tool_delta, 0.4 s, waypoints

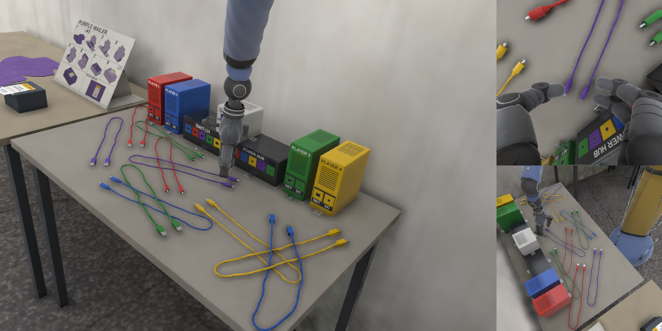R -4 626 1062, -5 100 -1, 5 1 100, 48, tips 0 -35 162, 15 36 166, -15 36 166. Base. Camera 673, 5 50 87, 99 -11 0

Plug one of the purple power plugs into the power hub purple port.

R508467503504514529518t500489510i500507507m500507507 B500500500
